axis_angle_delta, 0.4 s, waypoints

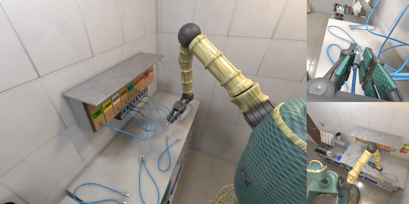R 473 -470 219, 55 73 -41, 80 -61 -1, 16. Base. Camera 501 319 919, 10 -81 -57, -99 -10 -2

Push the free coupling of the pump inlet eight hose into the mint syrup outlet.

position: 6.6 0.3 7.3; rotation: 0.00 -0.04 -1.00 29.1; gripper: 0.0
base: 0.0 0.0 0.0
